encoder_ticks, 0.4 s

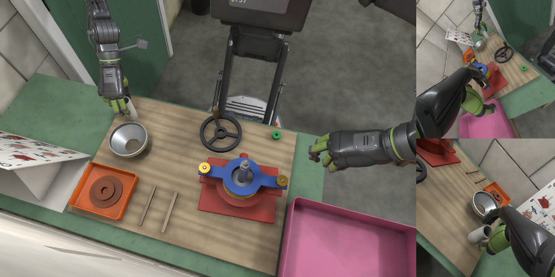R joints 64 91 -88 126 54 -37 36, 383 -346 91, 1 2 -100, 97 25 1, 45, tips 15 17 124, 24 77 126, 7 77 126, -10 40 66, -22 39 59. L joints 91 57 -85 85 123 -79 -63, 484 255 234, 0 1 -100, -1 100 1, 52, tips 15 -13 124, 24 -81 125, 7 -80 125, -10 -40 66, -21 -39 60. Torso joints 455. Base. Camera 778 65 787, -43 -15 -89, -27 96 -3
2777,3088,1047,3477,2666,1631,2459,45,15,17,124,24,77,126,7,77,126,-10,40,66,-22,39,59,3085,2699,1085,3010,3442,1147,1327,52,15,-13,124,24,-81,125,7,-80,125,-10,-40,66,-21,-39,60,455,0,0,2048

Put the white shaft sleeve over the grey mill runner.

2777,3089,1047,3477,2666,1631,2459,32,15,23,124,24,68,126,7,68,126,-10,40,65,-22,39,59,3085,2699,1085,3009,3442,1147,1326,52,16,-13,124,24,-81,125,7,-81,125,-10,-40,66,-21,-39,59,455,0,0,2048
